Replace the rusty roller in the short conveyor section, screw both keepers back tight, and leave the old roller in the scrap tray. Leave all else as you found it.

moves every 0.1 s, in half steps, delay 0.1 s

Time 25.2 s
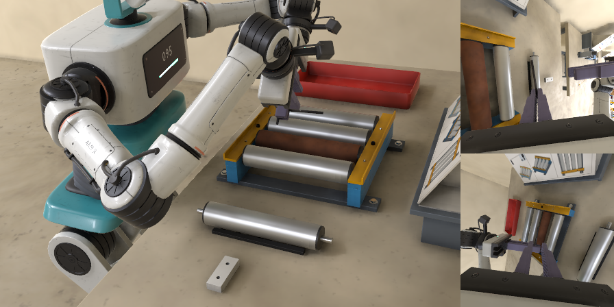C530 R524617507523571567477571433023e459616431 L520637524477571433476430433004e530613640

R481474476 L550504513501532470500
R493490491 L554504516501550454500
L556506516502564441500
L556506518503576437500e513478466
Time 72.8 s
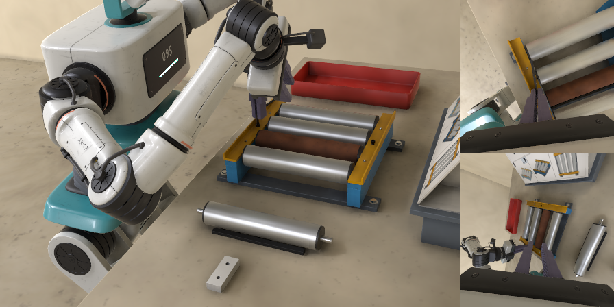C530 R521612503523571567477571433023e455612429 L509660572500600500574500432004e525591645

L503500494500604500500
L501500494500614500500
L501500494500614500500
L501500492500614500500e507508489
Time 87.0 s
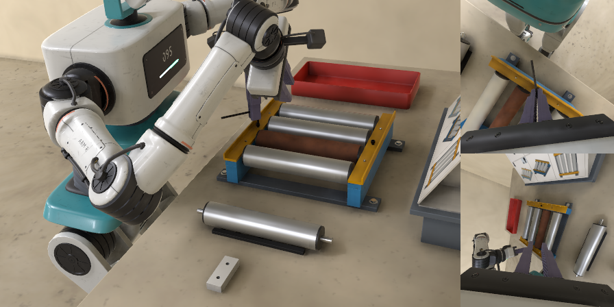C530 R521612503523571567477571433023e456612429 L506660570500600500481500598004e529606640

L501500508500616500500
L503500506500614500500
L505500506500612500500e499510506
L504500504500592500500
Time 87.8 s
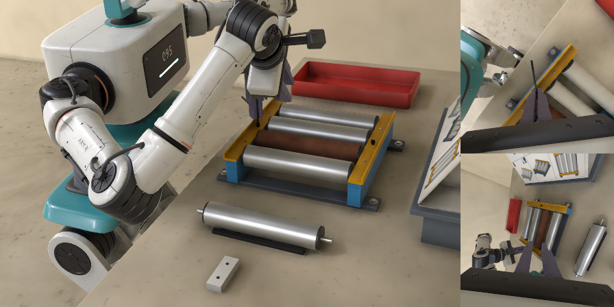C530 R521612503523571567477571433023e455612429 L507660572500600500593500537004e529611642

L500508500
L500506500
hold
hold
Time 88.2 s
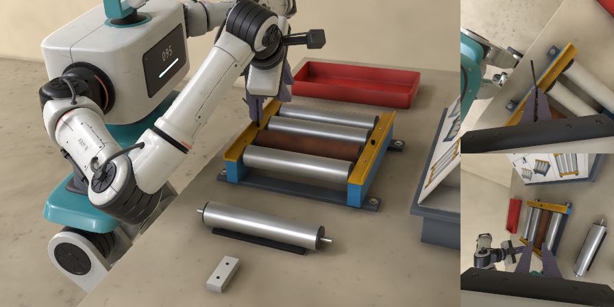C530 R521612503523571567477571433023e455612429 L507661572500600500594500535004e529611642

L498500498500474502500
L498500498500446502500
L496500496500418500500
L495500494500396498500e504486496
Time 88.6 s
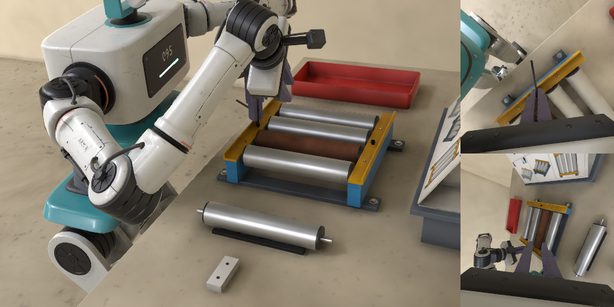C530 R521612503523571567477571433023e455612429 L507661572499600500581501559004e529611642

L497500494500386500500
L497500492500384500500
L499500492500384500500e501480494
L501500492500384500500e502482496
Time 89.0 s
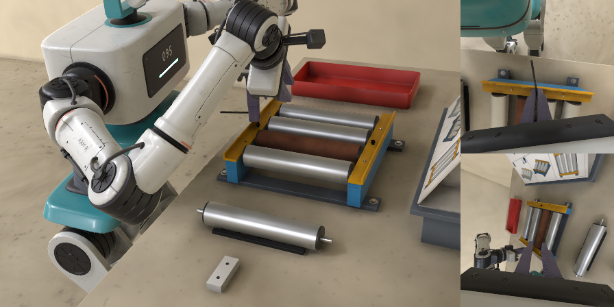C530 R521612503523571567477571433023e455612429 L506661570500600500508500600004e529609641

L503500494500384500500e501490494
L505500493500386500500
L506500495500384500500
L508500495500384498500e500486500
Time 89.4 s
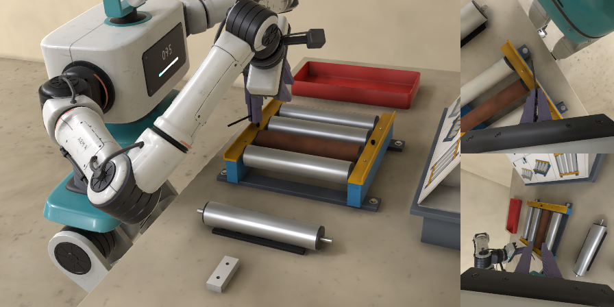C530 R521612503523571567477571433023e455612429 L506661569500600500429500570004e530606640

L508500497500384498500e498482500
L508500499500384500500e496484504
L508500501500386500500
L508500503500386500500
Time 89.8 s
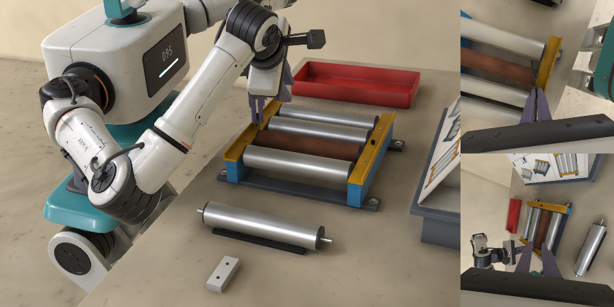C530 R521612503523571567477571433023e455612429 L508661568500600500400500490004e529603640

L506500503500384500500
L507500505500384500500
L505500506502384500500e497486506
L503500508502384500500
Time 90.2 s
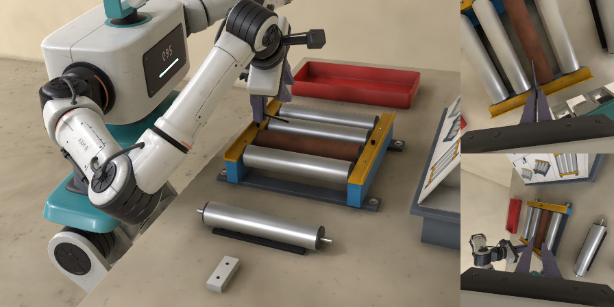C530 R521612503523571567477571433023e455612429 L509661569500600500435500424004e528601642

L501500508500384500500
L499500508500386500500e491484513
L499500506500386500500
L497500506500388500500
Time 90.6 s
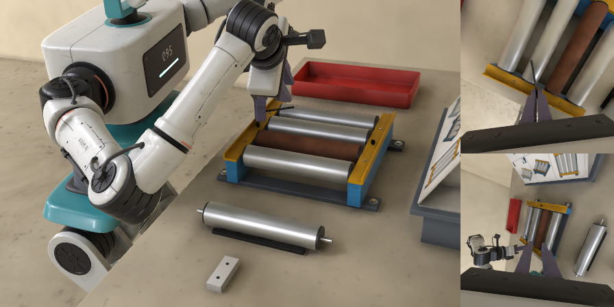C530 R521612503523571567477571433023e455612429 L510661571500600500516500401004e527598644

L496500504500406500500
L496500502500432500500
L498500502500464500500
hold
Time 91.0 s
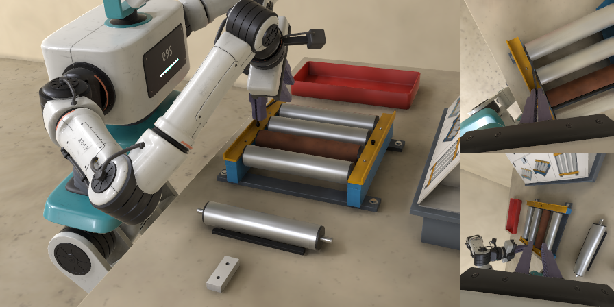C530 R521612503523571567477571433023e456612429 L509661572500600500576500435004e526596645

hold
hold
L500496500
L500492500
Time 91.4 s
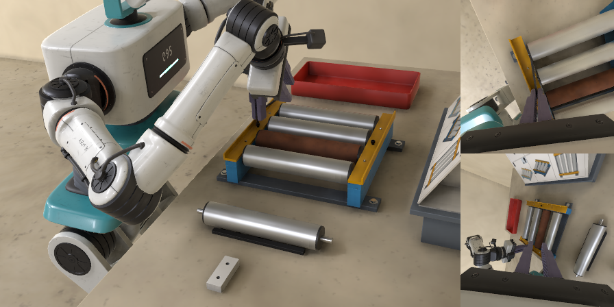C530 R521612503523571567477571433023e456612429 L509661572500600500579500438004e526596645

L500490500
L500488500
L500486500
L502482498
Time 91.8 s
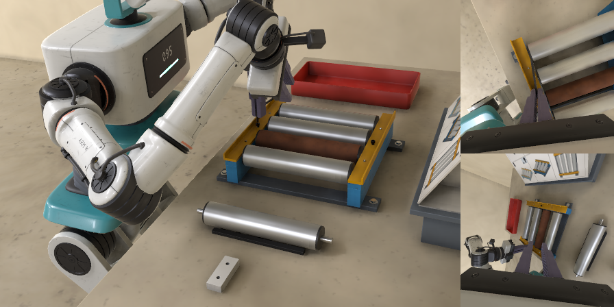C530 R521612503523571567477571433023e456612429 L509659572500600500579500438004e526595645

L503468492496504500500
L506456481492514501500
L510452463482530502500
L516454442472544503500
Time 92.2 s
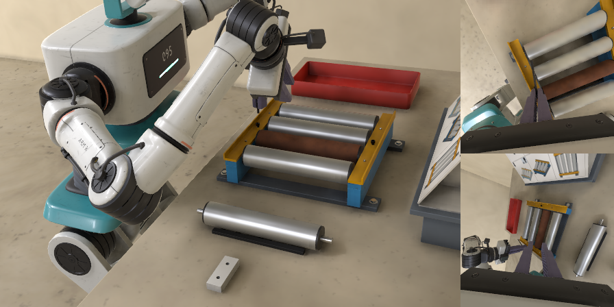C530 R521612503523571567477571433023e456612429 L510651569499600495573498432004e525593645

L522456425462556502500
L525458413456564499500e502520504
R502502502 L526458409451566493500
R502504504 L526458409448564487500
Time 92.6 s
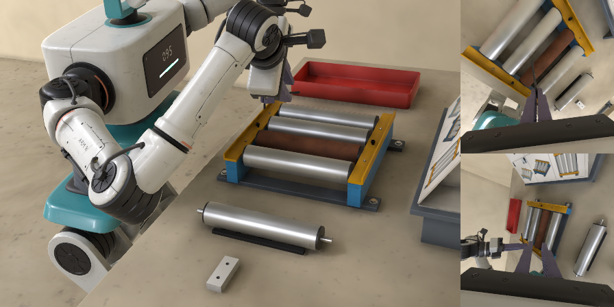C530 R521612503523571567477571433023e455612429 L514641552490595469539475411004e526596646

R506516515 L525462411448562481500
R509532529 L521468413448558479500
R515550545 L512486420453548479500
R518560556 L503504431464536482500
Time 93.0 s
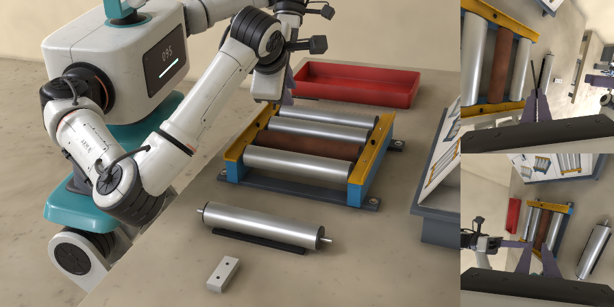C530 R522616506523571567477571433023e457614429 L519634535482581444498443418004e528604643

R519562560 L497516452476522486500
R518558556 L493520471487512493500
R515548545 L495514487
R512536533
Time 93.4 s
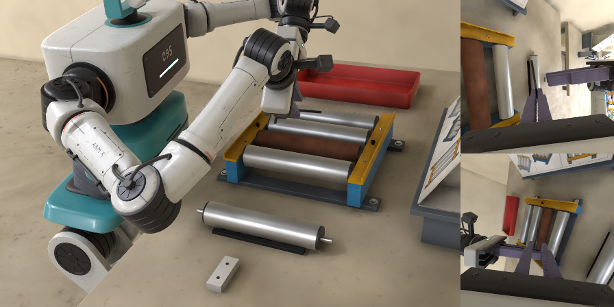C530 R527630520522571567477570433023e461620433 L518637523477571433477429433004e529612640

R506522521
R503512512500500498478 L498500500
hold
R500502502500500500500
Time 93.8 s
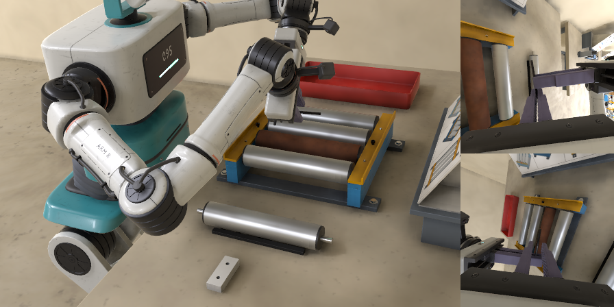C530 R528635524523571567478571433022e463623435 L518637523477571433477430433004e530612640

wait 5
L500500500500500500516
hold
hold
hold
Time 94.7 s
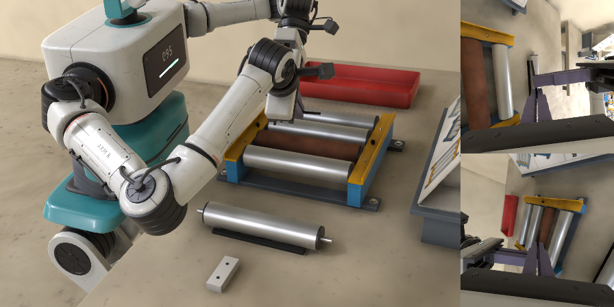C530 R528635524523571567478571433005e464623435 L518637523477571433477430433004e530612640

hold
hold
L502496504
L503488510
R497500494 L507480523500504496500
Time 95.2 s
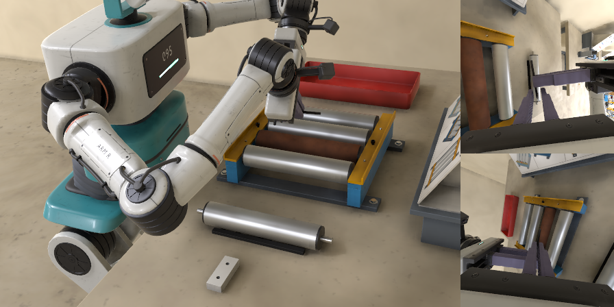C530 R528635524523571567478571433005e464623435 L518637523477571433477430433020e529612640

R494498483 L506474542501510492500
R484496463 L502480554506522479522
R474494442 L491500563512538464500e492476515
R467494421 L481518566517552454500e495476509
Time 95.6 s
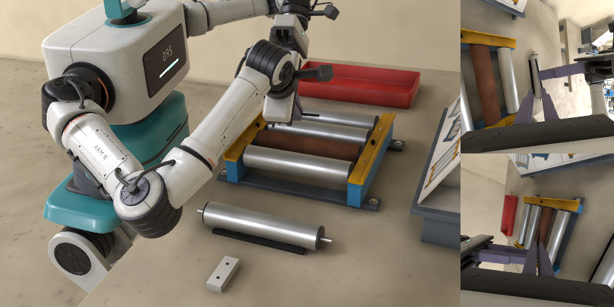C530 R526634520523571567478571433005e460623433 L519632532478574436466433434020e528610644

R462494408 L477530569521564448500e498482502
R458492404 L477536569523572447500e502486496
R457494402 L477538569525576453500e503486494
R457492402 L475538569528578459500
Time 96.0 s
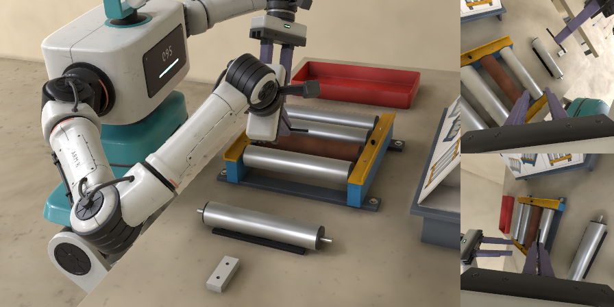C530 R519633504523571567478571433005e445623425 L516637545483587453425458450042e527606646

R457492402e427482480 L475538571530580463500
R459494402e430478483 L477536569531580469500
R459494400 L479536565529578475500
R457492400 L481544552526566483500
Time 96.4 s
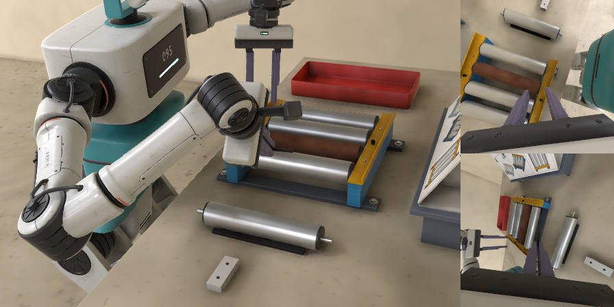C530 R510631483523570567478571433005e428619421 L511645560492598480400492499042e528604643

R457492402 L488552537521548490500
R460494406 L494558521513528495500e502502498
R462494412 L497558508506512497500e499506506
R468496425 L500550502e499518506
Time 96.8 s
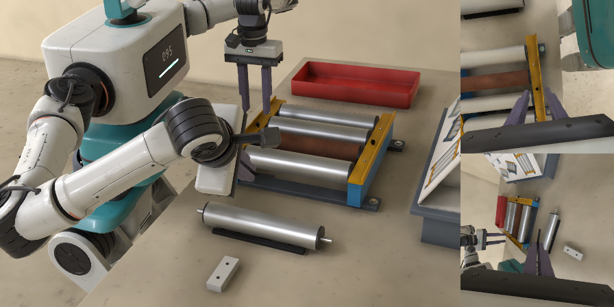C530 R499630459523570567478571433005e417616420 L507657570500600500410500543042e529605641

R478498446 L500542500e499518506
R489498469 L500528500e499510506
R495498488 L500516500e500510502
L500508500500500500460
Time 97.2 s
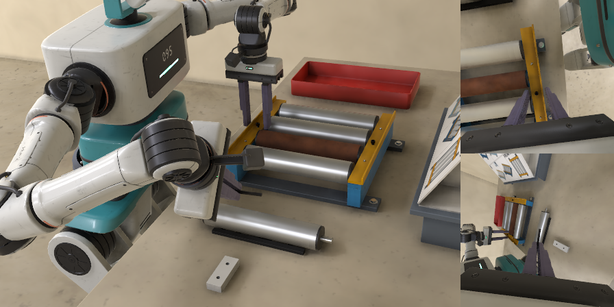C530 R494629446523571567478571433005e414615420 L507666571500600500410500544042e529609642

R500502500 L500502498500500500460
L500500498500500500460
L500500500
L500500500500500500468
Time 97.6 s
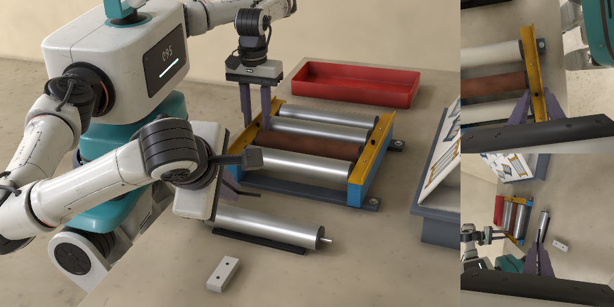C530 R494629446523571567478571433005e414614420 L507667571500600500410500544037e529609642

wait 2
L500496500
L500492500
L500484500
L500476500
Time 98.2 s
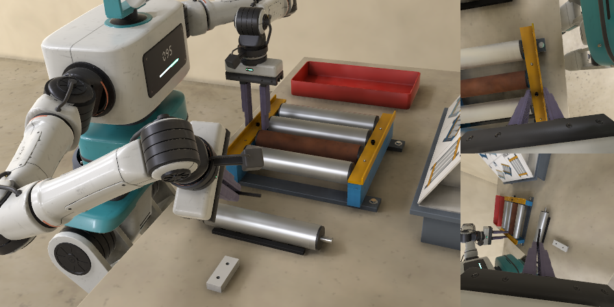C530 R494629446523571567477571433005e414615420 L507667571500600500410500544031e529609642

L500468500
L500468500
L500472500
L500482500
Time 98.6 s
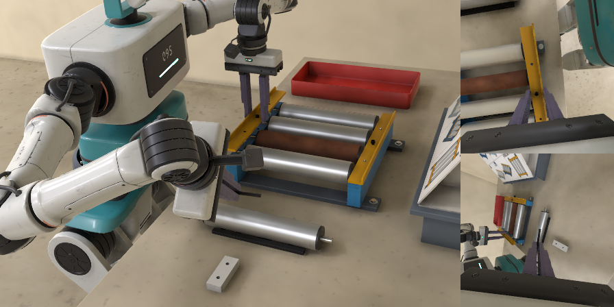C530 R494629446523571567477571433005e414615420 L507660571500600500410500544031e529606641

L500492500
hold
hold
L504490502
L511482507500496500500
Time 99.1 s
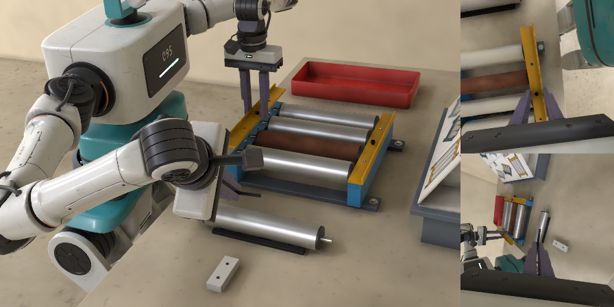C530 R494629446523571567477571433005e414615420 L507659571500600500410500544031e529605641

L528476517500488500500
L549476527500476500500
L571482541500460500500
L586490549500448498500
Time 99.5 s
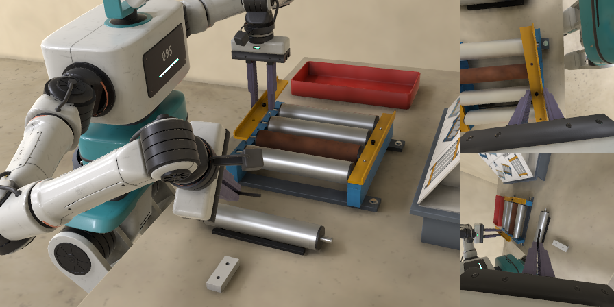C530 R494629446523571567478571433005e414614420 L513654574500600500406500535031e527604646

L592496554500440498500
L592498554500438500500
L593498556502438500500
L591496559502438498500e480494524
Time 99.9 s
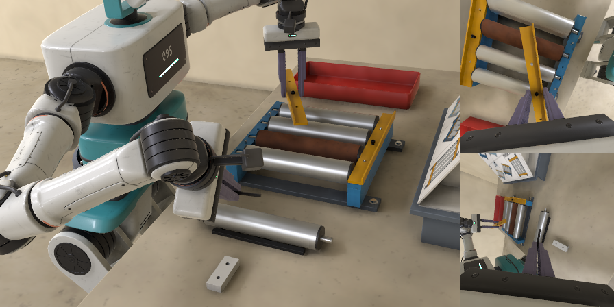C530 R494629446523571567477571433005e414614420 L533653585499600500400499493031e520605657

L583498565502438498500
L578500572500438498500
L575502577500438498500
L571502577502438498500
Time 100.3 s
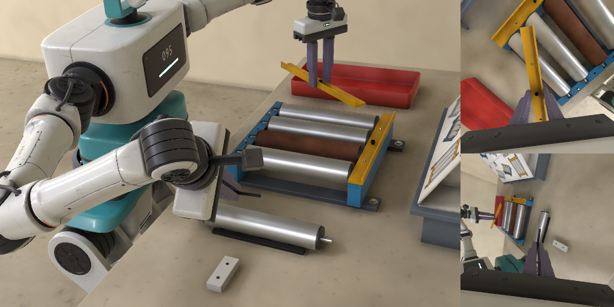C530 R494629446523571567477571433005e414614420 L552653599499600500415499448031e516605662

L566506575502440498500
L562514570502446500500
L548530553502458500500
L530548535502474498500
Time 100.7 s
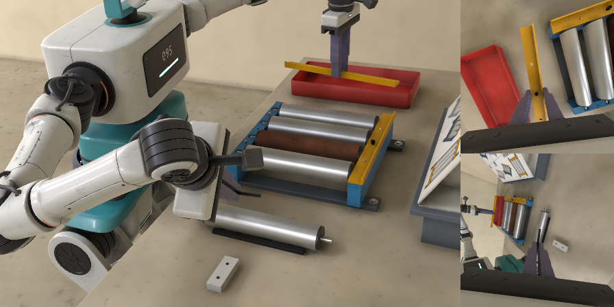C530 R494629446523571567477571433005e413614420 L567655615499600500446499416031e514606665

L514566517500488498500
L504576504
L502580498e496514504
L500574498
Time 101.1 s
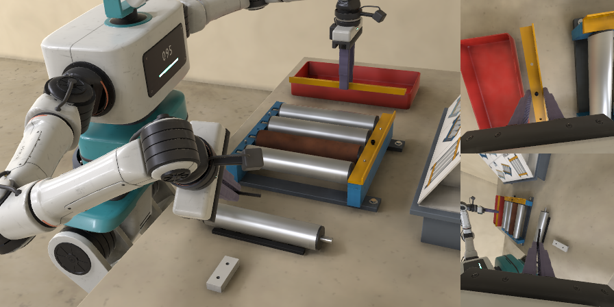C530 R494629446523571567477571433005e414614420 L571668620500600500457500410031e512610666

L500556498
L498542500
L500526500
L500516500
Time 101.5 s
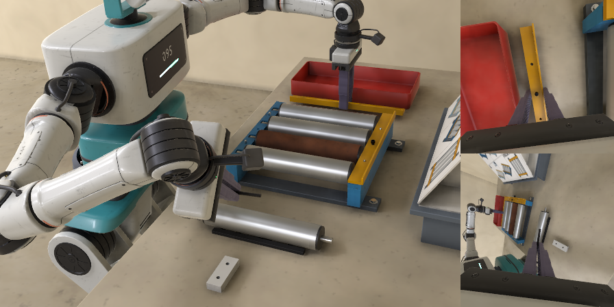C530 R494629446523571567477571433005e414615420 L571682620500600500457500410031e512613666

R500500500 L500510500
L500506500
hold
hold
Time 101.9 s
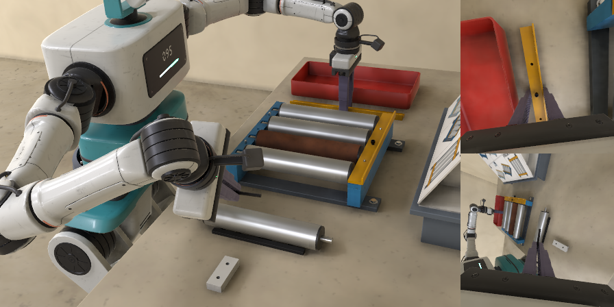C530 R494629446523571567477571433005e414615420 L571685620500600500457500410031e512614666

L498500500500500500515
L498500500500500500513
hold
L500500500
hold
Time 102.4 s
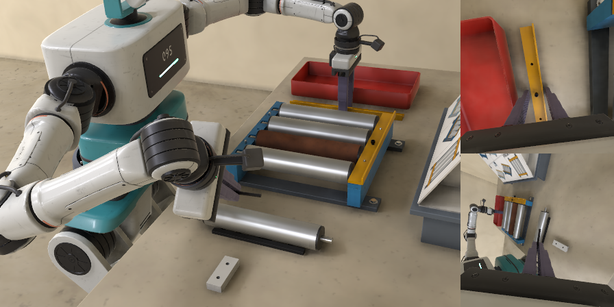C530 R494629446523571567477571433005e414615420 L571685620500600500457500410042e512614666

L500492500
L500480500
L500458500
L500436500
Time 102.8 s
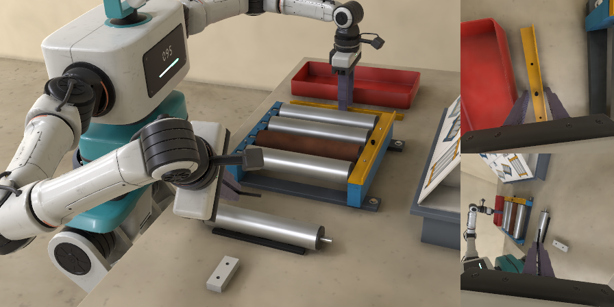C530 R494629446523571567477571433005e414615420 L571683620500600500457500410044e512614666

L500414500500504500503
L500402498500510500500
L500404486500524500500
L501418470502538500500e525470473
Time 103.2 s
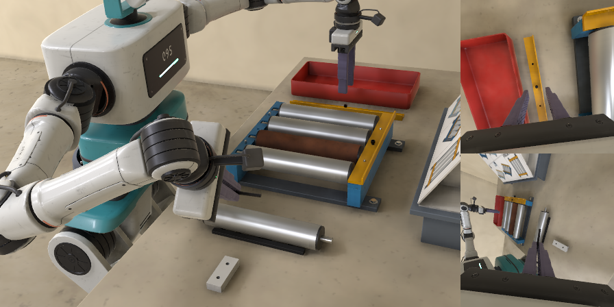C530 R494629446523571567477571433005e414615420 L571665620500600500453500411044e512610666

L502446441502550500494e536474460
L503470417500558500500e543484449
L503488399500562502500e544488441
L502494391500562500504e547490431
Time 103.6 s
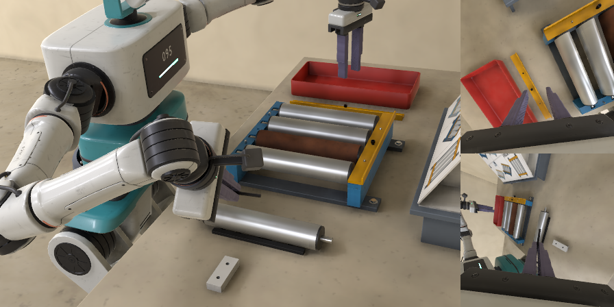C530 R494629446523571567477571433005e414615420 L571652608500600500425500434047e519605658

L504496387500562500515
L504496387498562500500
L504498389498562498500
L504498389498562498500
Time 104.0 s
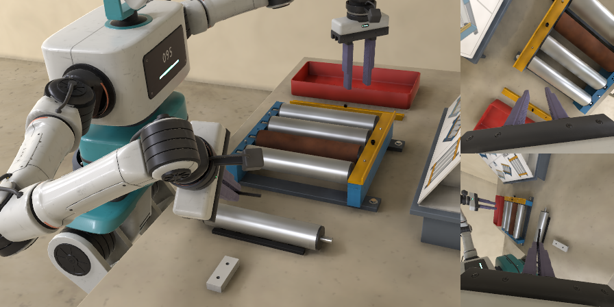C530 R494629446523571567477571433005e414615420 L571651584499600501403499475041e529603642

L504496389500562500490
L502496389500562500500e520488403
L502500391498554498500e514486404
L503506397498542498500e506490407
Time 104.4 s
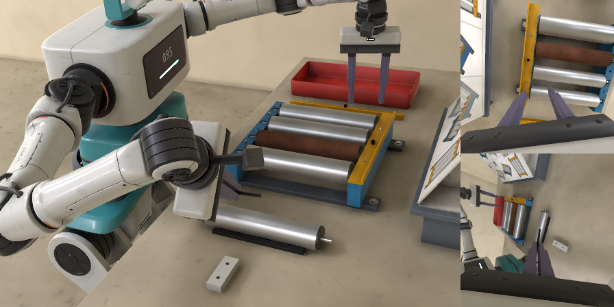C530 R494629446523571567477570433005e414615420 L572651562499600501401499517057e534602621

L503522415500526498500
L504540439500512498500
L503556468498504498500
L503560490
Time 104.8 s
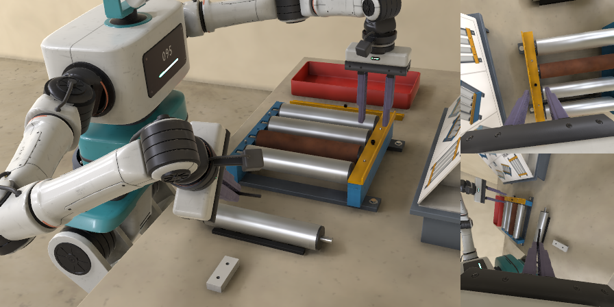C530 R494629446523571567477571433005e414614420 L572655541499600501410499544042e534602603

L500550498
L500534500
L500520500
L500512500500500500460
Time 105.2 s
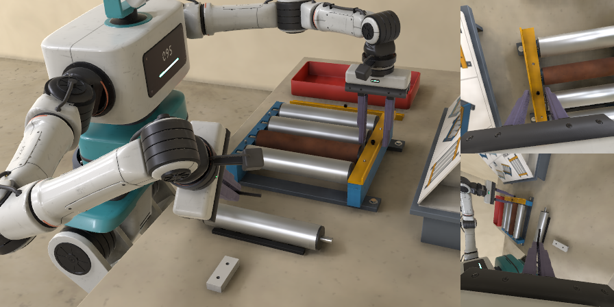C530 R494629446523571567477571433005e414614420 L572665539500600500410500544042e535608604

L500506500500500500460
L500502500500500500460
hold
L500498502500500500466
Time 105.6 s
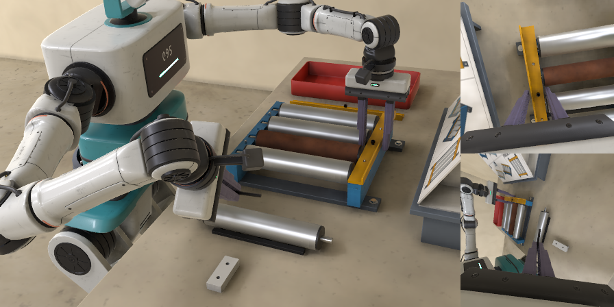C530 R494629446523571567477571433005e414614420 L572668539500600500410500544042e535608604

hold
hold
hold
L500494500
L500486500
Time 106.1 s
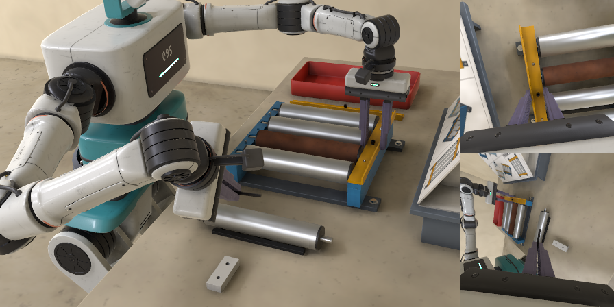C530 R494629446523571567477571433005e414614420 L572668539500600500410500544031e535609604

L500478500
L500472500
L500468498
L500468498
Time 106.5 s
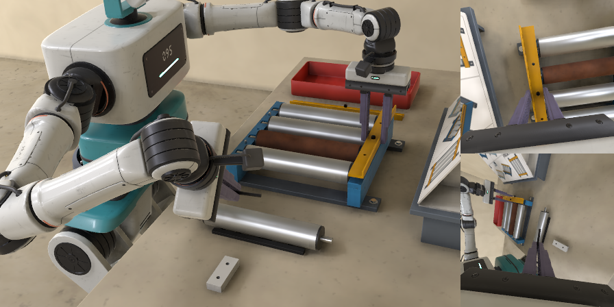C530 R494629446523571567477571433005e414614420 L572663539500600500410500544031e535607604

L500474500
hold
L500496500
hold
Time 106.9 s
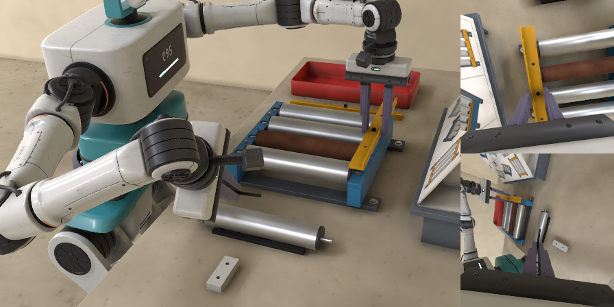C530 R494629446523571567477571433005e414614420 L572659539500600500410500544031e535604603

hold
L500490502
L499482508500496500500
L496476523500488500500e499482526
L492476541500476500500e501486544
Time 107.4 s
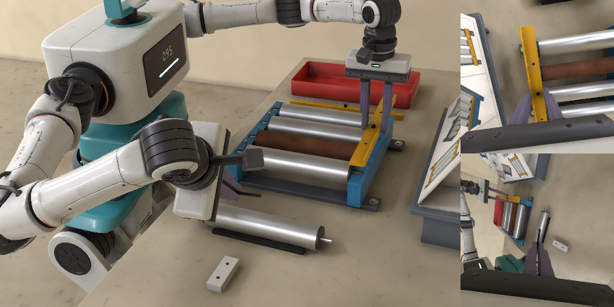C530 R494629446523571567477571433005e414614420 L572656540500600500409500542031e534604603

L491480563500460500500e501496564
L488488578500448500500e498504577
L485494584500442502500e491504585
L485496584500440502500
